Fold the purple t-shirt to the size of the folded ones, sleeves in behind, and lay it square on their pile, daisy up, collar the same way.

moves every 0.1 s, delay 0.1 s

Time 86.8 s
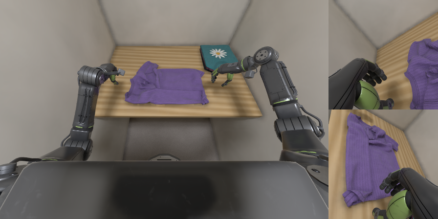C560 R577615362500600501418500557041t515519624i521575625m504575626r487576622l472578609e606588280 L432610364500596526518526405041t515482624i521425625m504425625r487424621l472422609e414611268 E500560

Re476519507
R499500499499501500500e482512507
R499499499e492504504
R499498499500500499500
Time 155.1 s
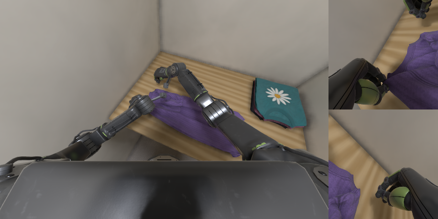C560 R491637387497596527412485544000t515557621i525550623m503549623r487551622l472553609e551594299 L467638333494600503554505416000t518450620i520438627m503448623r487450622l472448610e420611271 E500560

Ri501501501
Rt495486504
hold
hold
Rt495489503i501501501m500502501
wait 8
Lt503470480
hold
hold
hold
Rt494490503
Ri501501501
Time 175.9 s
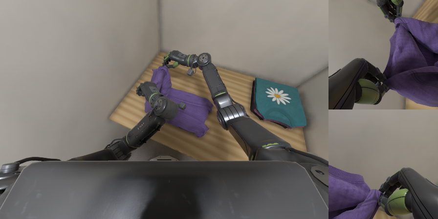C560 R501606387444579525433439541000t517546621i521560626m504556625r487551622l473554609e566595297 L476606331446581524509534406000t518449620i520437627m503449623r487450622l472448610e451619265 E500560

B495489500
B489477500
B484465500
B480455500
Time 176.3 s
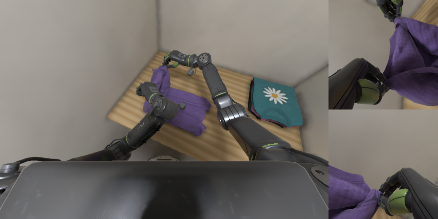C560 R502607387444579525432439541000t517546621i521560626m504556625r487551622l473554609e569596295 L477607331447581524509534406000t518449620i520437627m503449623r487450622l472448610e453619263 E500560

B477448499
B475444499
L499499500 B476445500
B477448500
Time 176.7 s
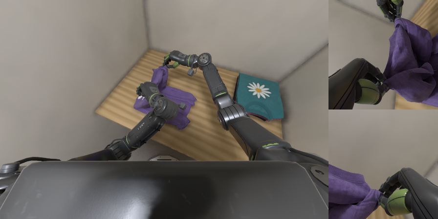C560 R501606387444579525433438541000t517546621i521560626m504556625r487551622l473554609e566595297 L476606331446581524509534406000t518449620i520437627m503449623r487450622l472448610e450619265 E500560

B479453500
R497499499 B482460500
B486470500
B492482500
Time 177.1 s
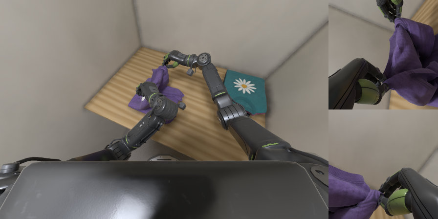C560 R500606388443578526433438541000t517546621i521560626m504556625r487551622l473554609e564595298 L475606332446581524509534406000t518449620i520437627m503449623r487450622l472448610e449619265 E500560

B497493500
hold
hold
hold
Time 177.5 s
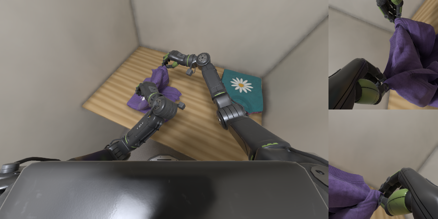C560 R500607387444579525433439541000t517546621i521560626m504556625r487551622l473554609e566595297 L475607332447581524509534406000t518449620i520437627m503449623r487450622l472448610e451619264 E500560

R504498497500500500500
hold
hold
hold
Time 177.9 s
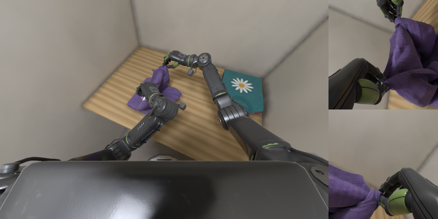C560 R501606387444579525433439541000t517546621i521560626m504556625r487551622l473554609e566595297 L476606331446581524509534406000t518449620i520437627m503449623r487450622l472448610e450619265 E500560

hold
R499499499
hold
hold
R502500498 L502500498
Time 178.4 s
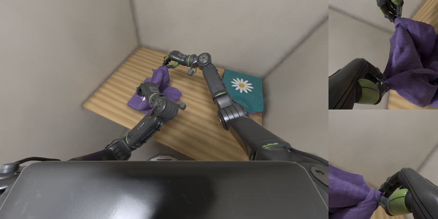C560 R501607387444579525433439541000t517546621i521560626m504556625r487551622l473554609e566595297 L476607331446581524509534406000t518449620i520437627m503449623r487450622l472448610e451619264 E500560

R504502497 L504502497
R506504496500500501500 L506504496e501500500
R508505495 L508506495e498499503
R510507495501500501500 L509508495e497498505
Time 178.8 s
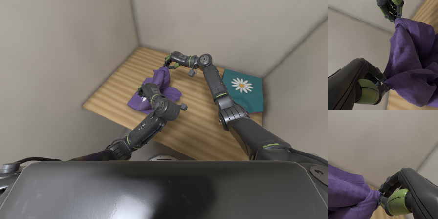C560 R503608386443578525433438541000t517546621i521560626m504556625r487551622l473554609e568597295 L478608330446581524509534406000t518449620i520437627m503449623r487450622l472448610e451619265 E500560

R511509495501500501500 L511509494e500499502
R511510494501500501500 L511510494e503500499
R511511494501500501500 L511511494e502499502
R511510494 L511511494e499498506
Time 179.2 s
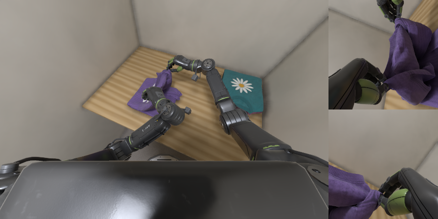C560 R508612385442577526434437541000t517546621i521560626m504556625r487551622l473554609e569599293 L482612329446581524509534406000t518449620i520437627m503449623r487450622l472448610e451619265 E500560

R511511494500500501500 L510511494e500498504
R510511495500500502500 L509511495e501499503
R510511495 L510511495e502499502
R510512494501500501500 L510512494499500500500e502499503
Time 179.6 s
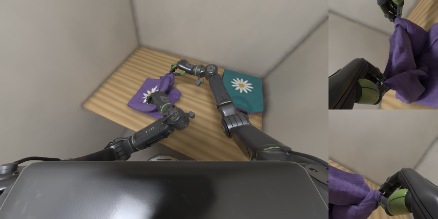C560 R513618383440576526436435540000t517546621i521560626m504556625r487551622l473554609e571602289 L488618326446581524509534406000t518449620i520437627m503449623r487450622l472448610e451618266 E500560

R509511494501500501500 L509512494e502499501
R508512495500500501500 L508512495e501499502
R508512495500500501500 L508512495e501499502
R507513495501499501500 L507513496e502499502
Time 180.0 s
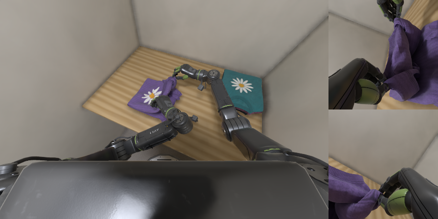C560 R517624381439574527437434540000t517546621i521561626m504556625r487551622l473554609e572604287 L492624325446581524509534406000t518449620i520437627m503449623r487450622l472448610e452618267 E500560

R507513495 L507514495e502499501
R507513495 L507513495e502499501
R507513495500500500500 L507513495e502499501
R507513496500500501500 L506514496e502499502
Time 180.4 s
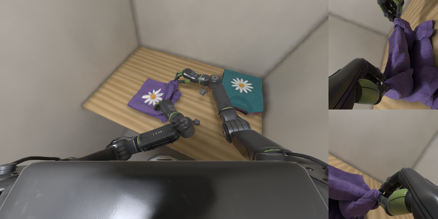C560 R521630379438574527437433539000t517546621i521561626m504556625r487551622l473554609e572605285 L496630323446581524509534406000t518449620i520437627m503449623r487450622l472448610e452618268 E500560

R506514496 L506514496e502499503
R505514496501500501500 L505514496e502499504
R505513496 L505514496e502498504
R505512496 L504513497e502498503
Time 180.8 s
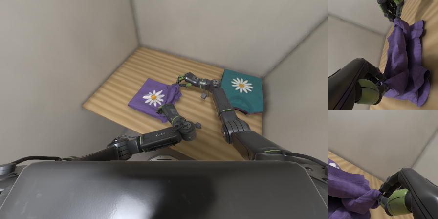C560 R524637378437572528438431538000t517546621i521561626m504556625r487551622l473554609e572606285 L499636321446581524509534406000t518449620i520437627m503449623r487450622l472448610e453617269 E500560

R504510497 L503511497500500499500e502498503
R502508497500500500500 L502508498e501499503
R501505498 L501505498e501499503
L500502498e501499502
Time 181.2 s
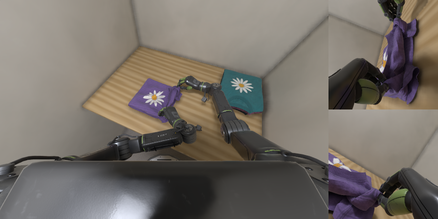C560 R525641377437572528439431538000t517546621i521561626m504556625r487551622l473554609e571605285 L501641321446581524509534406000t518449620i520437627m503449623r487450622l472448610e453616270 E500560

hold
hold
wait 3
R502500498t501515493 L502501498
R505501497t500508496i499487495m500497498r500503500l499502500 L504502497t501481488i499525489m501503498r500497500l500497500
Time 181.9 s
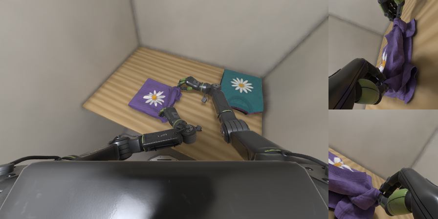C560 R526642377437572528438431538000t517546621i521561626m504556625r487551622l473554609e571605285 L501642321447581524509534406000t518449620i520437627m503449623r487450622l472448610e454616270 E500560

R504501497t499492501i500498498m500506500r500509500l499509500 Lt498505500i500508496m501491501r500492500l498489500
Rt498482503i500505499m500511501r500514500l500513500 L501499499t498522504i503498498m501485502r500482501l500486500
Rt498481503i500508500m500511501r500509499l500509500 Lt497526505i505497498m500487502r500486500l500490500
Rr500508500l500508500 L499499499500499500500t496525504i503495499m500487502l500492500
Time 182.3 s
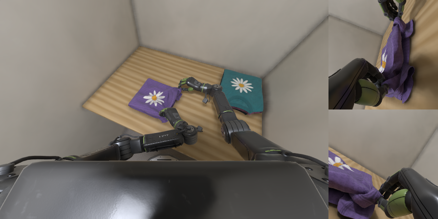C560 R527642377437572528438431538013t515535623i521562625m504563625r487562622l472564609e572605285 L502642320447581524509534406007t517461622i520437625m504439624r487438622l472437610e454616270 E500560

Rt500495500i500503500r500504500l500504500 Lt499509501i501497500m500495501l501495500
Rt500499500 L499499499500500500500t500501500i500499501m500498501r500499500
Lt500497500m500501500
hold
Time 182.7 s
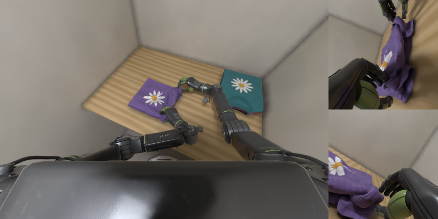C560 R527642377437572528438431538025t515526624i521567625m504567625r487567622l473569609e572605285 L502642320446581523509533406027t515475624i521433625m504432625r487433622l473431610e455616270 E500560

R500499497 L501500499
R501499495500500499500 L503500499499500499500
R504500494499500498500 L506500498499501498500e503498503
R505501492499500497500r500501500l500501500 L507501498499501497500r500499500e503497505
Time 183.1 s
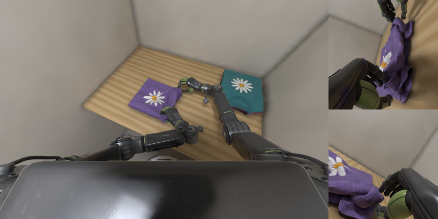C560 R528643375438573527438432539025t515526624i521567625m504567625r487567622l473569609e573606284 L504643320448582523509532406026t515474624i521433626m504433625r487433622l473431610e456616270 E500560

R506501491499500496500 L509501499498501496500e505497505
R507501490498500496500t500499500i500501500m500501500 L511501498497501496500t500501500i500499500m500499500l500499500e506496505
R508500490498500496500 L512500497497501496500e507496505
R509499490498500496500 L511500497498501496500e506496505
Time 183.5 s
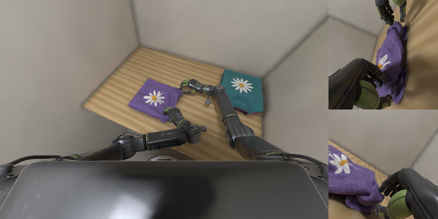C560 R531644372441577526434436540026t515526624i521568625m504568625r487568622l473570609e576608280 L508644319452585521510529405026t515474624i521433626m504432625r487432622l473430610e457615272 E500560

R509498491498500496500 L511499497498501496500e505497505
R509498491498500495500l500501500 L511498497497501495500r500499500e505497505
R509498491498500495500 L511498496497502495500e505496504
R509497492498500495500 L511498496498502495500e505496504
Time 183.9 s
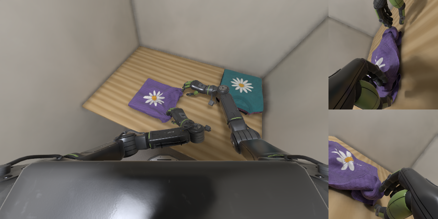C560 R536644368448582523430443542027t515526624i521568625m504568625r487568622l473571609e582609275 L514644318458589518509524403027t515475624i521432626m504432625r487431622l473430610e460613274 E500560

R509498491498500495500 L511498497498501495500e505496505
R509498491498500495500t500499500m500501500r500501500 L511498497497501495500i500499500m500499500l500499500e505497505
R509496492497500494500 L512497496497501494500e505496504
R509496492497500493500t500498500i500502500m500502500r500502500l500502500 L511497495496501494500t500502500i500498500m500498500r500498500l500497500e503496505
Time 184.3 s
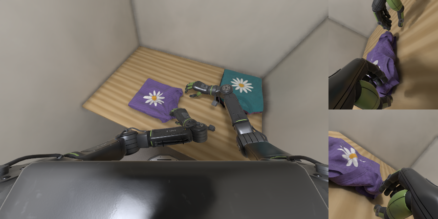C560 R541643364455587520425451545028t515525624i521568625m504569625r487569622l473571609e587608273 L520643317466593515509519402028t515475624i521431626m504431625r487431622l473429610e462612276 E500560

R508494494496500492500r500502500 L509495496496502493500e500495508
R507492495495500490500t501497500i500504500m500503500r500503500l500504500 L507493496496502493500t500504500i500497500m500497500r500497500l500497500e496495510
R504488497496500490500 L504489496497502493500e496495510
R502486498496500491500t500497500i500503500m500503500r500503500l500503500 L502487497497501494500t500503500i500497500m500497500r500497500l500497500e496495509
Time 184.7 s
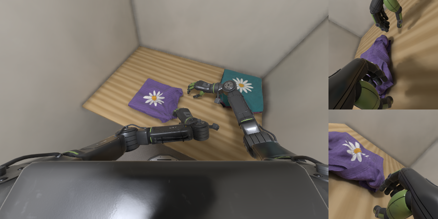C560 R544641362467593514419464547034t515522624i521572625m504572625r487572622l473575609e592605273 L524641315476596511508513401034t515478624i521429626m504428625r487428622l473426610e461609280 E500560

R501484499497500492500 L501486497498501495500e497495508
R500485499497500493500t500497500i500502500m500502500r500502500l500502500 L500486497498501496500t501502500i500498500m500498500r500497500l500498500e497494508
R500487499497500494500 L499487497498501497500e498494508
R500488499498500495500m500502500r500502500 L499488498499501498500t500502500i500498500m500499500l500499500e498495507
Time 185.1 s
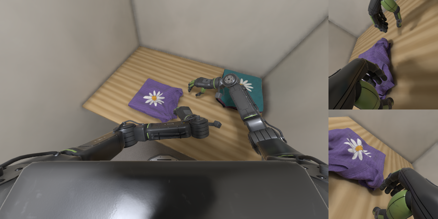C560 R546635362478597510416476549039t515519624i521574625m504574625r487574622l473577609e595601275 L525635314482598508507509401039t515480624i521426626m504426625r487425622l473423610e459607283 E500560

R499490499499500497500i500501500r500501500 L499491498499500498500m500499500e500499502
R499493499499500498500 L499494498t500501500e501503497
Le501503497
L499498499
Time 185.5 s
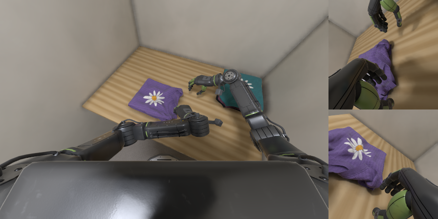C560 R546633362481598508415479549041t515519624i521575625m504576625r487575622l473577609e596599277 L524633314484598507507508401041t515481624i521425626m504425625r487424622l473423610e459607283 E500560

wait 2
L499499499
hold
R498498499
hold
R498499499
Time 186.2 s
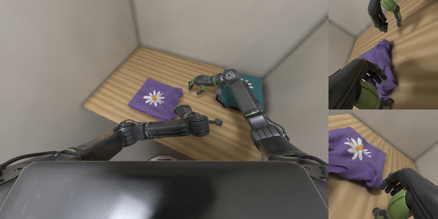C560 R546633362481598508415479549041t515519624i521575625m504576625r487575622l473577609e596599277 L524633314484598507507508401041t515481624i521425626m504425625r487424622l473423610e459607283 E500560

hold
hold
hold
R497497499
R495496500500499499500m500499500
